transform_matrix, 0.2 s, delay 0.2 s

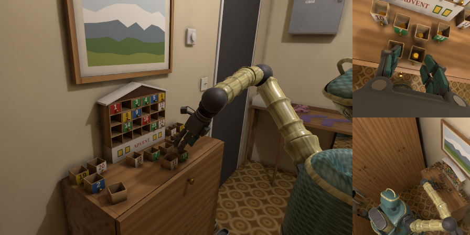R 585 -125 100, 48 -18 -86, -36 -93 0, 59. Camera 368 634 468, 30 -90 -32, -94 -33 3
matrix: 0.802 -0.357 0.479 0.585 -0.307 -0.934 -0.183 -0.125 0.513 0.000 -0.859 0.100; gripper: 0.059

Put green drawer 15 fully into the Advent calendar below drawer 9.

matrix: 0.802 -0.376 0.464 0.548 -0.324 -0.927 -0.191 -0.134 0.502 0.003 -0.865 0.081
